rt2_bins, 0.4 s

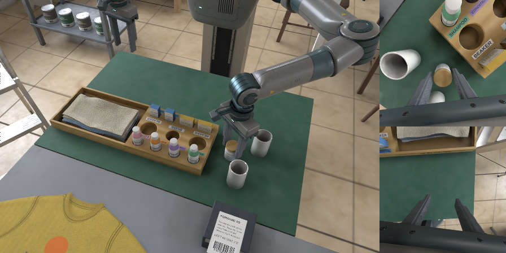R 428 -261 928, 0 0 -100, -18 -98 0, 66. L 648 253 805, 0 0 -100, -57 -82 0, 52. Camera 1239 329 1579, -61 -24 -76, -38 92 2

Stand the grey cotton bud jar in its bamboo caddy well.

0 128 128 128 128 128 128 123 128 128 128 128 128 128 161
